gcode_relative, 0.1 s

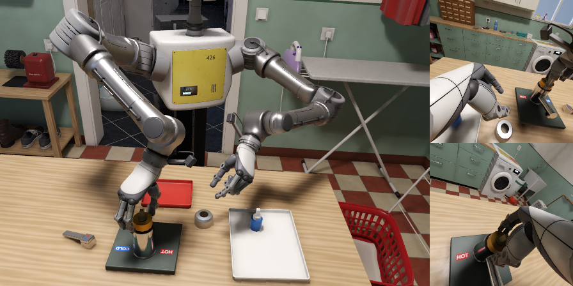R 668 -347 134, 0 1 -100, 44 -90 -1, 55, tips 13 15 134, 25 87 135, 7 87 135, -11 45 69. L 636 -129 153, -6 -70 -71, -100 8 0, 20, tips 14 -25 134, 16 -76 136, 7 -47 80, -11 -43 71. Base. Camera 1333 -453 773, -78 35 -52, 37 93 6

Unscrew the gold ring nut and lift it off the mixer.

T1 G91 G1 X-0.3 Y-0.2 Z-0.3 A0.0 B-0.2 C-12.2 S55.8
T2 G91 G1 X0.0 Y0.0 Z0.0 A0.0 B0.0 C0.0 S20.2
